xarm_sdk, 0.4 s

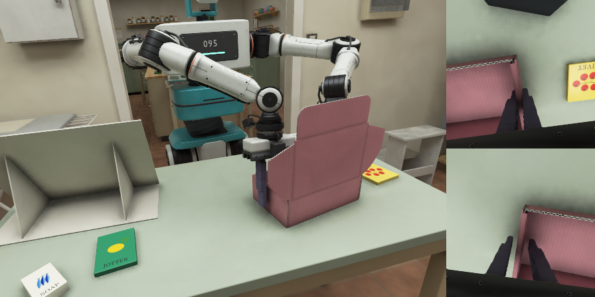R 548 15 838, 15 -8 -99, -11 99 -9, 34. L 522 249 839, 14 2 -99, -12 99 0, 9. Base. Camera 1078 -258 1230, -89 26 -38, 31 95 -7
right.set_servo_cartesian([548.0, 15.3, 838.5, -174.6, 7.9, -172.6])
right.set_gripper_position(226)
left.set_servo_cartesian([522.5, 249.0, 838.9, -179.9, 8.2, -173.2])
left.set_gripper_position(60)
base.move(0.0, 0.0, 0.0)

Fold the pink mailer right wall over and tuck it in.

right.set_servo_cartesian([547.5, 21.9, 842.3, -187.1, 7.9, -174.4])
right.set_gripper_position(186)
left.set_servo_cartesian([522.5, 250.1, 836.0, -180.1, 8.0, -173.2])
left.set_gripper_position(2)
base.move(0.0, -0.1, 0.0)
